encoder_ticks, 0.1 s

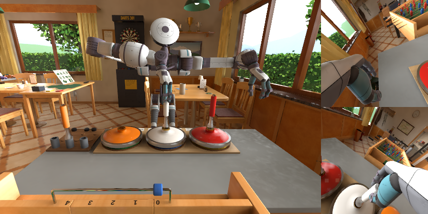R joints 135 36 -103 121 -120 74 -93, 679 2 288, 0 2 -100, 100 9 0, 22, tips 22 36 153, 31 78 155, 5 79 155. L joints 112 93 -77 116 66 -68 47, 623 570 302, -1 1 -100, -94 -34 1, 50, tips 22 -23 153, 30 -93 154, 6 -93 154. Torso joints 402. Base. Camera 1563 -43 505, -96 1 -29, 1 100 1
3584,2453,871,3422,688,2886,989,22,22,36,153,31,78,155,5,79,155,3325,3106,1168,3369,2800,1269,2586,50,22,-23,153,30,-93,154,6,-93,154,402,0,0,2048

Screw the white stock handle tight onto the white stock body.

3581,2368,875,3390,732,3105,1289,7,23,50,149,30,66,151,6,74,153,3324,3107,1166,3373,2797,1271,2590,50,22,-23,153,30,-94,154,6,-94,154,405,0,0,2048
